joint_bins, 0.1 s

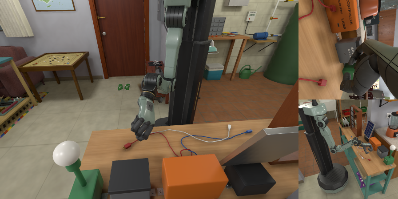R joints -24 5 120 3 -67 -54, 603 229 100, 63 -20 -75, 40 91 9, 15, tips 22 32 129, 23 80 130, 8 52 89, -14 49 80. Torso joints 560. Base. Camera 837 583 557, -57 -62 -55, -73 68 -1

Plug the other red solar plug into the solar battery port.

135 123 126 144 140 106 32 128 128 128 128 128 128 128 128 128 128 128 128 128 128 128 128
